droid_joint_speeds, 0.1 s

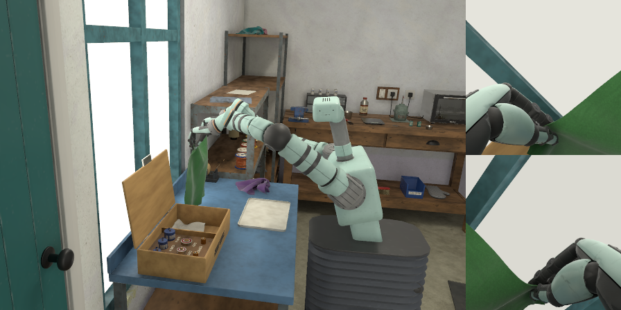R joints 102 49 -37 81 79 -99 75, 709 -144 317, 34 10 -94, 94 1 34, 0, tips 10 35 105, 18 40 105, 3 39 105. L joints 143 44 -106 73 99 -61 86, 708 32 316, 34 -10 -94, -94 0 -34, 0, tips 11 -34 106, 19 -42 106, 2 -41 106. Torso joints 130. Base. Camera 290 1589 758, 16 -95 -28, -98 -17 3

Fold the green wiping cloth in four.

[0.00, -0.01, 0.00, -0.01, 0.00, 0.01, -0.01, 1.00, 0.000, 0.000, 0.000, 0.000, 0.000, 0.000, 0.000, 0.000, 0.000, -0.01, 0.00, 0.00, -0.01, 0.00, 0.00, -0.01, 1.00, 0.000, 0.000, 0.000, 0.000, 0.000, 0.000, 0.000, 0.000, 0.000, -0.001, 0.000, 0.000, 0.00]
